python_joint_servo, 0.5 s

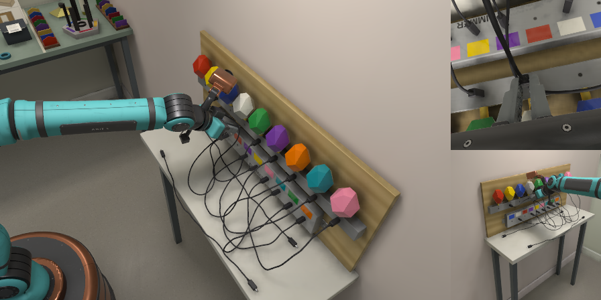R joints -8 4 97 23 31 -29, 846 155 1025, 71 30 -63, -39 92 0, 11. Camera 682 -624 1761, 13 68 -72, 98 -18 0
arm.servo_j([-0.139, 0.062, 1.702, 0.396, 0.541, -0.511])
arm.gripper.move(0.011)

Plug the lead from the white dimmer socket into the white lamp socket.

arm.servo_j([-0.089, 0.048, 1.633, 0.343, 0.925, -0.621])
arm.gripper.move(0.000)
